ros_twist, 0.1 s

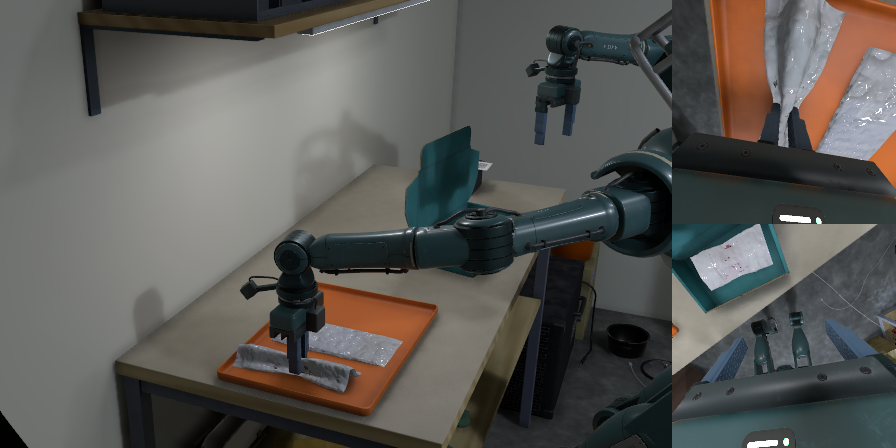R 401 -111 283, 0 0 -100, 0 -100 0, 110. L 405 676 19, 0 0 -100, 32 -95 0, 12. Base. Camera -474 1485 738, 65 -67 -36, -71 -70 1

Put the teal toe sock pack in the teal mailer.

right_twist: {linear: {x: 0.000, y: 0.000, z: 0.000}, angular: {x: 0.00, y: 0.00, z: 0.00}}
right_gripper: {position: 0.110}
left_twist: {linear: {x: -0.002, y: -0.004, z: 0.012}, angular: {x: 0.00, y: 0.00, z: 0.00}}
left_gripper: {position: 0.011}
cmd_vel: {linear: {x: 0.000, y: 0.000}, angular: {z: 0.00}}
